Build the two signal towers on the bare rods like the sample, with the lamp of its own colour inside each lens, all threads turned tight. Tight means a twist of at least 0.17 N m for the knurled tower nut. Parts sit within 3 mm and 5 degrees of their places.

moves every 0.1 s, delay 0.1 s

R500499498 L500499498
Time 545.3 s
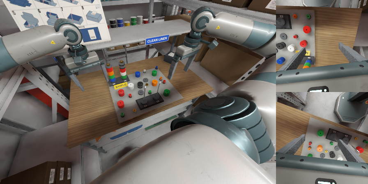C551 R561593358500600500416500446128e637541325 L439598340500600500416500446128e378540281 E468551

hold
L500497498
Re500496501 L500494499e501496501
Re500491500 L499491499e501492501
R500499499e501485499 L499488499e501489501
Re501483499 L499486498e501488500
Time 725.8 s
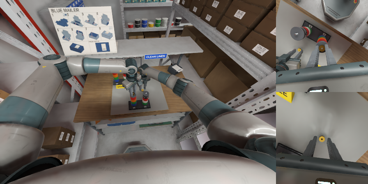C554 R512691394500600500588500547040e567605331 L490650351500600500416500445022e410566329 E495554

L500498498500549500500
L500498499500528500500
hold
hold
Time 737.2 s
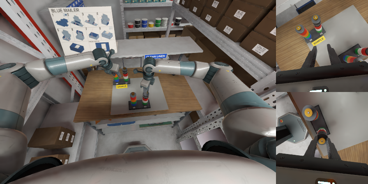C554 R516650355500600500525500597034e599578335 L458634387513591540595500470040e378567314 E495554

R500499499500427500500
R500498499500427500500
R501499498499427500500
R500499499500428500500
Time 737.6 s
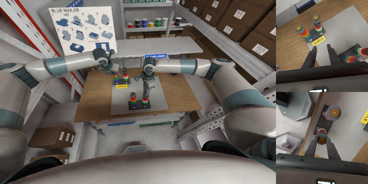C554 R516650355500600500445500584034e599574337 L458634387513591540595500470040e378567314 E495554

R501499499500428500500
R500499499500428500500
R500499499500435500500e497487504
R500499499500448500500
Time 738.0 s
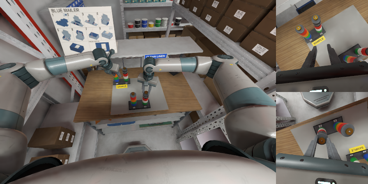C554 R516650355500600500404500527034e599571337 L458634387513591540595500470040e378567313 E495554

R500499499500466500500
R500499499500482500500
hold
hold
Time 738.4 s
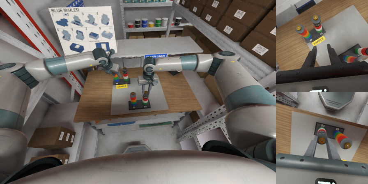C554 R516649355500600500402500479034e599568338 L458634387513591540595500470040e378567314 E495554

hold
hold
R501499498500500500480
hold
hold
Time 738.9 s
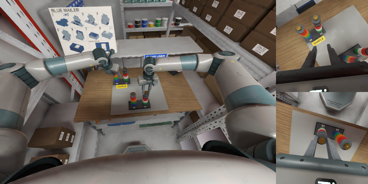C554 R516650355500600500403500478024e599568338 L458634387513591540595500470040e378567314 E495554

hold
R500499498500512500500
R500499498500533500500
R500499498500552500500
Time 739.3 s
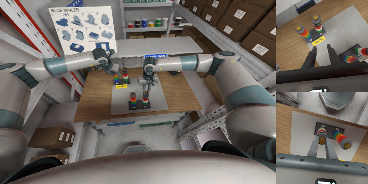C554 R516649355500600500401500484024e599568338 L458634387513591540595500470040e378567313 E495554

R500499498500564500500
R500499498500568500500
R500499498500569500500
R500499499500570500500
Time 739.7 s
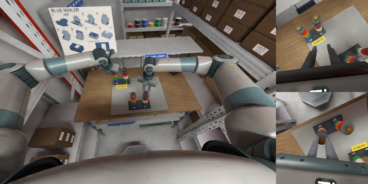C554 R516650354500600500420500560024e599573337 L458634386513591540595500470040e378567313 E495554

R499499499500570500500
R499498499500570500500e498511498
R499498499500570500500
R499498499500570500500
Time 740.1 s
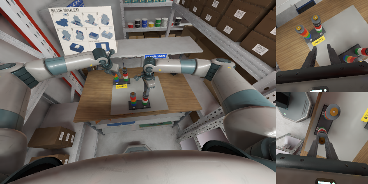C554 R516650355500600500487500599024e599577336 L458634387513591540595500470040e378567313 E495554

R499498499500570500500
R499498499500570500500
R499498499500569500500
R499498499501569500500
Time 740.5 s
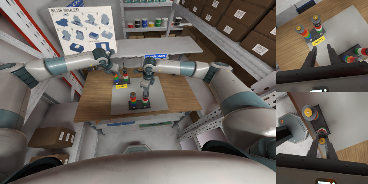C554 R516650354500600500561500579024e599581334 L458634387513591540595500470040e378567313 E495554

R499498499501570500500
R499498499501570500500e498513496
R499498500501570500500
R500498500501569500500
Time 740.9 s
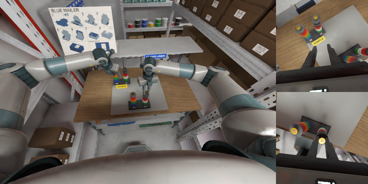C554 R516650354500600500598500521024e598585333 L458634387513591540595500470040e378567313 E495554

R500498500501570500500
R500498500501570500500
R500498500501570500500
R500498500500570500500
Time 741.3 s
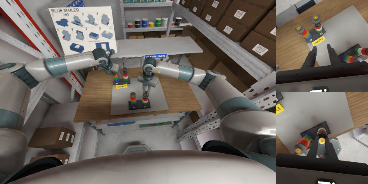C554 R516650354500600500578500437024e597592331 L458634387513591540595500470040e378567314 E495554

R500498499500570500500
R500498499500558500500
R500498499501536500500
R500498499500517500500
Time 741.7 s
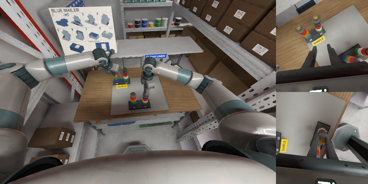C554 R516650354500600500522500402024e596598329 L458634387513591540595500470040e378567313 E495554

hold
hold
hold
R500498499500500500510
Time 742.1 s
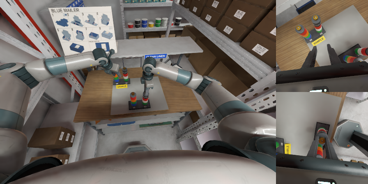C554 R516650354500600500517500401024e596598328 L458634387513591540595500470040e378567314 E495554

hold
hold
hold
R501500499500496500500
R501499499500477500500
